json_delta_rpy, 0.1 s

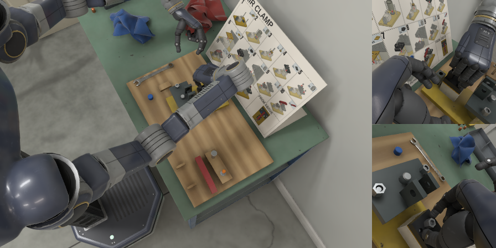R 552 14 103, 6 3 -100, -35 94 0, 9, tips 14 30 124, 15 64 125, 7 43 70, -10 40 62, -22 40 55. L 566 149 159, -46 -62 -64, -80 60 0, 53, tips 15 -13 125, 24 -81 126, 7 -81 126, -10 -40 66, -21 -39 59. Base. Camera 267 -411 1049, 16 33 -93, 88 -48 -2

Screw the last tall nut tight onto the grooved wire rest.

{"right": {"rotation": {"roll": -0.1, "pitch": 0.1, "yaw": 1.6}}, "left": {"grip": 0.56}}
